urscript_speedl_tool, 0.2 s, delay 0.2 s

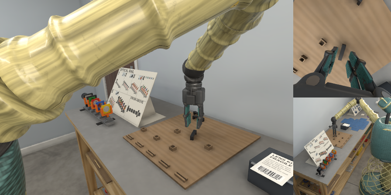R 173 344 707, -1 100 -1, 88 0 -48, 35. Base. Camera 1284, -2 30 95, 100 8 0

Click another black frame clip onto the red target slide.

speedl(in_tool([-0.002, -0.002, -0.002, 0.00, 0.00, 0.00]), a=5)
rq_move(174)
set_base([0.000, 0.000, 0.00])
